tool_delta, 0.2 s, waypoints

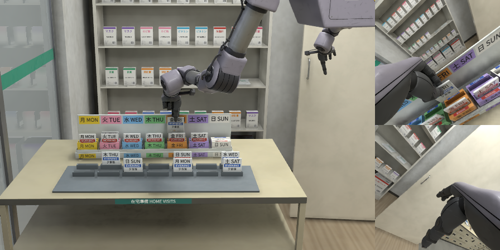R 676 392 2251, 31 89 35, 16 -41 90, 96, tips 15 -12 123, 26 105 124, 5 106 125, -16 106 122, -40 102 103. L -46 538 1828, 0 99 13, 2 13 -99, 0, tips 15 -38 124, 21 -53 126, 5 -54 125, -12 -42 56, -28 -39 51. Base. Camera 700, 0 30 95, 100 0 0

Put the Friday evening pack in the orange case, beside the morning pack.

R500499500500500500500t500500500 L504502514500500500499t502485495i499509497m500506497r500500500l500500500 B500500500
